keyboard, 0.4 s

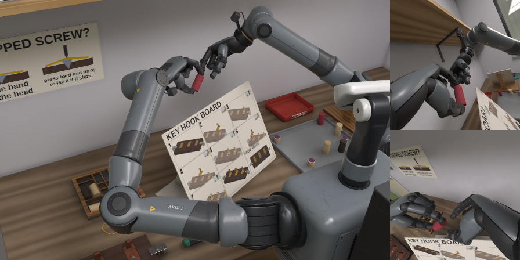R 50 676 1205, -41 67 -61, -58 33 75, 15, tips 16 25 123, 25 67 125, 6 45 64, -14 43 57. L 5 678 1166, 56 72 42, -27 63 -72, 28, tips 16 -14 124, 26 -74 125, 6 -44 71, -13 -40 62. Base. Camera 1793, 1 60 80, 100 -1 0

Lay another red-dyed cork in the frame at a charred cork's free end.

R> d75 f3 w39 i2 e12 l8 z5 thumb 1 0 0 index 1 1 0 middle 0 0 7 ring 0 -2 8 L> a58 f4 s34 k3 e4 j7 x14 middle 0 0 -4 ring 0 -1 -4
